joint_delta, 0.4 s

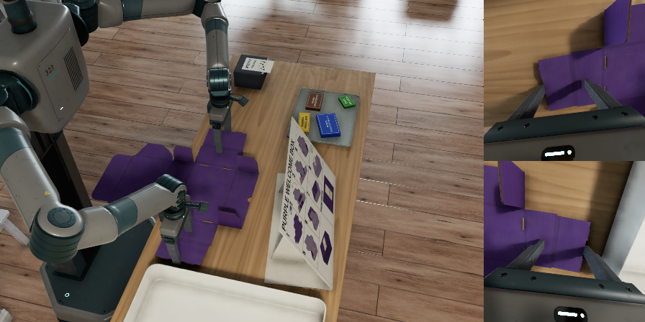R joints 86 45 -115 112 -103 64 70, 527 -239 28, 0 3 -100, 1 -100 -3, 102. L joints 76 45 -101 113 73 -73 -107, 520 216 28, 0 -3 -100, 2 -100 3, 102. Torso joints 833. Base. Camera 983 -1036 1345, -21 65 -73, 96 26 -4

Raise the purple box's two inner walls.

R516498500509517496502498 L518496496508518505506498 T499 B500500500
